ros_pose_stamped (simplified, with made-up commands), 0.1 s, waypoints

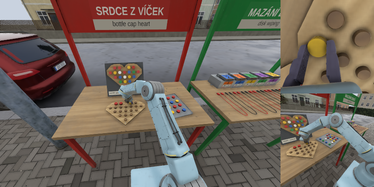R 686 194 32, 25 -25 -93, -71 -70 0, 30. Base. Camera 24 176 659, 78 -8 -62, -10 -100 0
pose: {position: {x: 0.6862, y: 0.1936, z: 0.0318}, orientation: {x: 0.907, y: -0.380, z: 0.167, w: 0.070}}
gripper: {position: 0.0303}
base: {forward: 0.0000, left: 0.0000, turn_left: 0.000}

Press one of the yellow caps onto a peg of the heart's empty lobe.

pose: {position: {x: 0.6863, y: 0.1936, z: 0.0299}, orientation: {x: 0.909, y: -0.378, z: 0.160, w: 0.074}}
gripper: {position: 0.0015}
base: {forward: 0.0008, left: 0.0000, turn_left: 0.000}
